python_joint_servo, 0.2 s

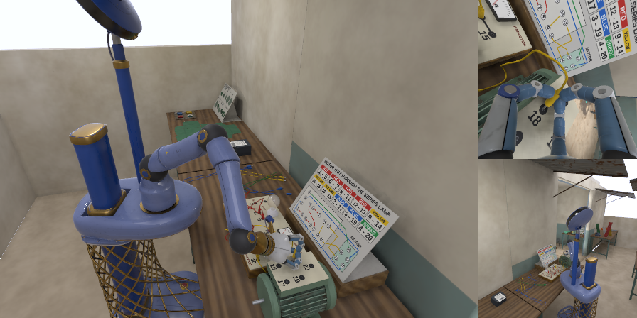R joints 21 52 -37 91 94 76 -69, 597 -271 222, 72 39 -58, 67 -62 41, 7, tips 0 -14 132, 7 8 130, -7 8 130. Torso joints 585. Base. Camera 422 -904 909, -3 88 -48, 100 3 1
arm.servo_j([0.368, 0.900, -0.644, 1.591, 1.633, 1.321, -1.199])
arm.gripper.move(0.007)
arm.move_thumb(0.000, -0.014, 0.132)
arm.move_index(0.007, 0.008, 0.130)
arm.move_middle(-0.007, 0.008, 0.130)
torso.move(0.585)
base.move(0.000, 0.000, 0.000)

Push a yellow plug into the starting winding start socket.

arm.servo_j([0.373, 0.914, -0.638, 1.577, 1.639, 1.317, -1.198])
arm.gripper.move(0.000)
arm.move_thumb(0.000, -0.006, 0.128)
arm.move_index(0.003, 0.001, 0.126)
arm.move_middle(-0.003, 0.002, 0.126)
